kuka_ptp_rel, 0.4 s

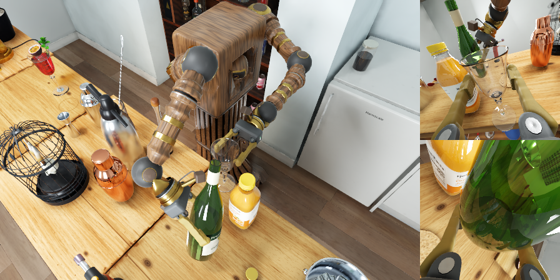R joints 137 19 -65 86 -95 73 37, 466 -606 1137, 70 15 -70, 53 -76 37, 90. L joints 85 -20 90 68 -58 -2 -38, 382 -403 1156, 3 -100 -3, -100 -3 0, 65. Torso joints 429. Camera 665 -780 1828, -42 45 -79, 76 65 -4

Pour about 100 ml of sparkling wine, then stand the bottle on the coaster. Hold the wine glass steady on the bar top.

R: PTP_REL {A1 3.01, A2 -3.97, A3 -0.52, A4 10.75, A5 9.41, A6 -7.23, A7 -21.53}
R: GRIP(59.6)
L: GRIP(64.0)
